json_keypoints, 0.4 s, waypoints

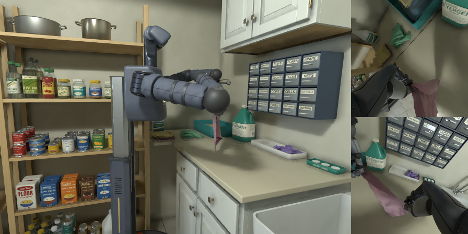R 413 24 1166, -2 31 -95, 97 22 5, 0, tips 15 40 125, 21 51 126, 4 48 126, -13 47 122, -27 49 109. L 401 223 1167, 4 -57 -82, 39 -75 54, 0, tips 14 -43 125, 22 -51 126, 4 -49 125, -13 -47 122, -27 -49 109. Base. Camera 288 -1078 1286, -9 99 -13, 100 10 1
{"right": {"points": [415.3, -13.4, 1280.3, 403.4, 21.7, 1165.7, 422.8, 26.1, 1166.8], "thumb": [15.0, 40.4, 124.7], "index": [21.3, 51.2, 125.9], "middle": [3.9, 47.5, 125.5], "ring": [-12.8, 47.3, 121.9], "little": [-27.4, 49.3, 109.3]}, "left": {"points": [396.9, 291.8, 1265.1, 405.1, 215.7, 1172.1, 397.2, 230.7, 1161.3], "thumb": [13.9, -42.5, 124.8], "index": [21.8, -50.8, 125.8], "middle": [3.8, -49.4, 125.0], "ring": [-12.6, -46.6, 121.8], "little": [-27.3, -49.2, 109.4]}, "base": [0.0, 0.0, 0.000]}

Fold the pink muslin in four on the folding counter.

{"right": {"points": [423.5, -12.5, 1280.1, 411.6, 22.6, 1165.6, 431.0, 27.0, 1166.6], "thumb": [16.2, 56.4, 118.8], "index": [19.8, 39.1, 121.9], "middle": [4.4, 43.0, 123.2], "little": [-27.6, 49.5, 109.3]}, "left": {"points": [405.4, 291.7, 1265.9, 413.1, 215.4, 1173.1, 405.4, 230.8, 1162.0], "thumb": [16.4, -59.3, 118.5], "index": [20.2, -40.8, 122.1], "middle": [4.2, -46.0, 123.3], "little": [-27.0, -49.4, 109.3]}}
